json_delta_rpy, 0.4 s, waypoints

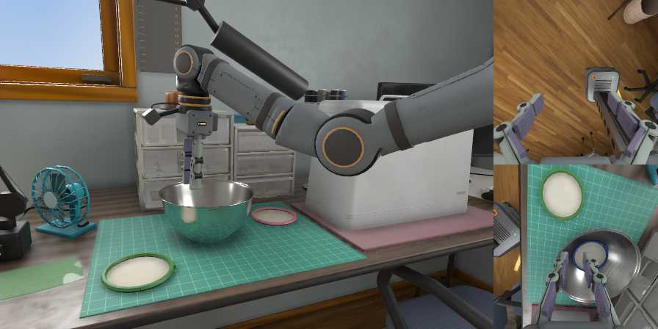R 648 -316 171, 7 -3 -100, 83 -56 8, 26. L 402 337 304, 0 0 -100, 0 -100 0, 106. Camera 299 211 329, 38 -90 -20, -92 -40 2

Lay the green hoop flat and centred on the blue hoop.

{"right": {"position": {"x": -5.1, "y": 91.3, "z": -49.0}, "rotation": {"roll": -0.5, "pitch": -0.4, "yaw": 13.8}}, "left": {"position": {"x": 0.0, "y": 0.7, "z": -0.1}, "rotation": {"roll": -0.1, "pitch": -0.1, "yaw": 0.0}}}
